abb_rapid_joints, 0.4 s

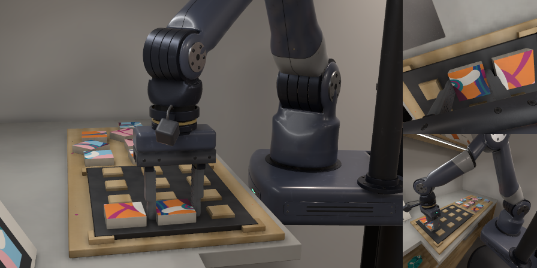R joints -55 40 82 0 58 -47, 335 395 34, 0 0 -100, 98 21 0, 54. Torso joints 426. Camera 323 1143 338, -3 -97 -25, -100 3 2
MoveAbsJ [-55.0,39.8,81.9,0.3,58.4,-47.2], vmax, fine, tool0;
g_MoveTo 54.3;
Set_torso [426.1];

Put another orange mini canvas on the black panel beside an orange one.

MoveAbsJ [-55.0,39.7,81.9,0.3,58.3,-47.2], vmax, fine, tool0;
g_MoveTo 64.4;
